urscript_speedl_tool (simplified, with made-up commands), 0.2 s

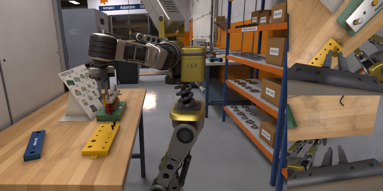R -34 200 1598, 0 100 0, -7 0 100, 18. L -201 241 1011, -1 100 0, 90 1 44, 19. Base. Camera 1283, -1 25 97, 100 4 0

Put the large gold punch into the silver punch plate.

right: speedl(in_tool([0.000, 0.000, 0.000, 0.00, 0.00, 0.00]), a=5)
right: rq_move(212)
left: speedl(in_tool([0.158, 0.161, -0.045, 0.00, 0.00, 0.00]), a=5)
left: rq_move(255)
set_base([0.000, 0.000, 0.00])
